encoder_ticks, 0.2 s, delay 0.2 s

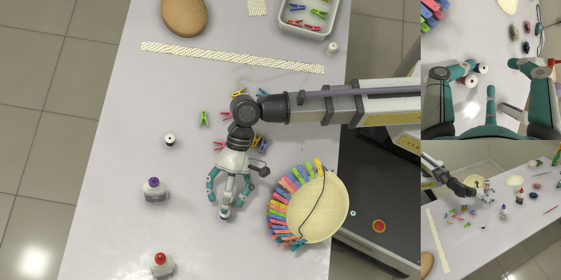R joints 57 51 72 50 -77 -20, 538 -421 772, 75 22 -62, 54 -75 39, 65, tips 0 -40 147, 37 21 147, -35 20 146. Torso joints 444. Camera 966 -313 2202, -36 -14 -92, -46 88 4
2702,51,72,2623,1169,1825,65,0,-40,147,37,21,147,-35,20,146,444

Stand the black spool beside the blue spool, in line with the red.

2787,47,68,2666,1217,1841,64,0,-40,147,35,20,147,-35,20,146,444
